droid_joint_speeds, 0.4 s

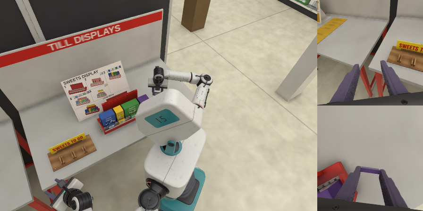R joints 109 87 -96 117 -96 102 95, 370 -468 959, 9 -20 -98, -92 -40 0, 45. L joints 88 97 -66 135 -111 63 44, 477 380 1087, 82 0 -57, 0 -100 0, 51. Torso joints 320. Base. Camera -47 448 2108, 25 -56 -79, -89 -46 5

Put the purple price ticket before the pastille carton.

[0.01, 0.13, 0.14, 0.68, 0.19, 0.02, -0.13, 0.75, 0.00, 0.00, 0.00, 0.00, 0.00, 0.00, 0.00, 0.60, 0.000, 0.000, 0.000, 0.000]
